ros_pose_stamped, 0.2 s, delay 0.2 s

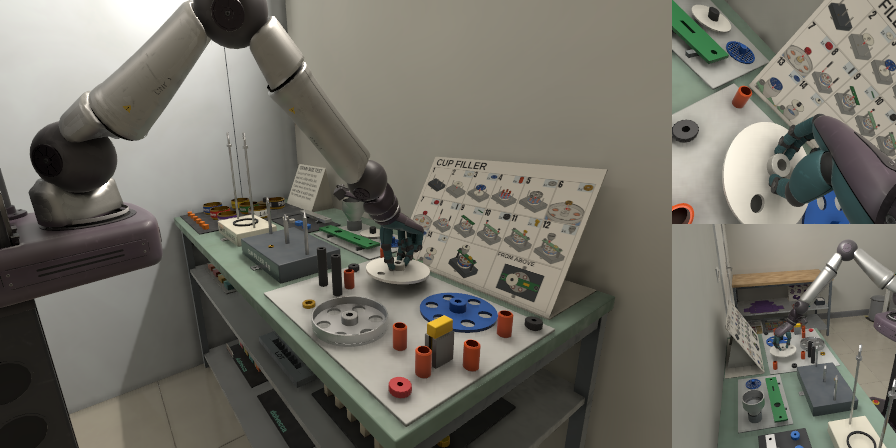R 586 -249 60, 1 0 -100, 100 3 1, 25, tips 15 26 124, 24 65 125, 7 66 125, -10 41 62, -21 40 56. Base. Camera -37 -737 382, 64 71 -28, 73 -68 -5
pose: {position: {x: 0.5864, y: -0.2489, z: 0.0602}, orientation: {x: 0.697, y: 0.717, z: 0.001, w: 0.004}}
gripper: {position: 0.0246}
thumb: {thumb_x: 0.0151, thumb_y: 0.0258, thumb_z: 0.1237}
index: {index_x: 0.0237, index_y: 0.0649, index_z: 0.1253}
middle: {middle_x: 0.0065, middle_y: 0.0660, middle_z: 0.1248}
ring: {ring_x: -0.0096, ring_y: 0.0405, ring_z: 0.0623}
little: {little_x: -0.0209, little_y: 0.0401, little_z: 0.0564}
base: {forward: 0.0000, left: 0.0000, turn_left: 0.000}

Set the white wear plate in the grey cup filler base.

pose: {position: {x: 0.5773, y: -0.2001, z: 0.1568}, orientation: {x: 0.698, y: 0.716, z: 0.000, w: 0.003}}
gripper: {position: 0.0090}
thumb: {thumb_x: 0.0165, thumb_y: 0.0403, thumb_z: 0.1203}
index: {index_x: 0.0227, index_y: 0.0559, index_z: 0.1234}
middle: {middle_x: 0.0060, middle_y: 0.0604, middle_z: 0.1226}
ring: {ring_x: -0.0096, ring_y: 0.0410, ring_z: 0.0579}
little: {little_x: -0.0208, little_y: 0.0399, little_z: 0.0537}
